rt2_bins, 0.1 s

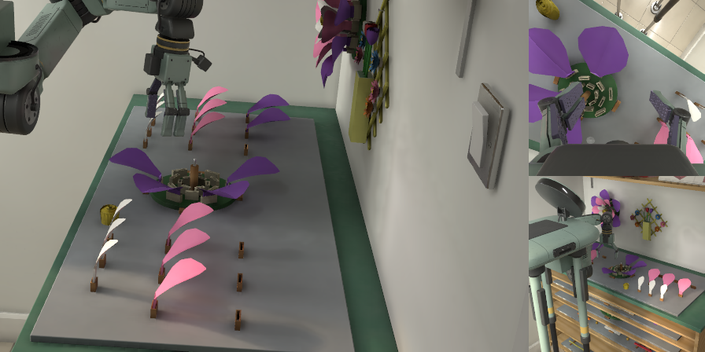R 518 58 136, -10 -5 -99, -48 88 0, 103. Base. Camera 668 -1512 695, 4 92 -39, 100 -1 8

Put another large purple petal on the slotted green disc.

0 141 145 128 127 128 166 36 128 128 128
